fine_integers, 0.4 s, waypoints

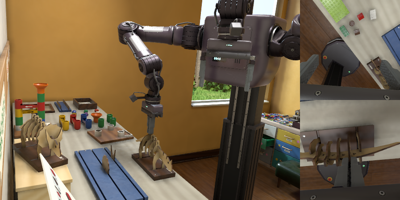R 314 -221 145, 0 0 -100, -33 -94 0, 3. L 442 158 413, 0 0 -100, 50 -87 -1, 110. Camera 1110 506 512, -71 -67 -21, -69 72 7
31410,-22080,14529,-30946,5312,-17,289,44189,15796,41332,-30321,-8059,58,11000

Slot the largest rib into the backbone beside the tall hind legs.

31424,-22081,13431,-30942,5323,-25,0,44180,15798,41334,-30324,-8060,60,11000
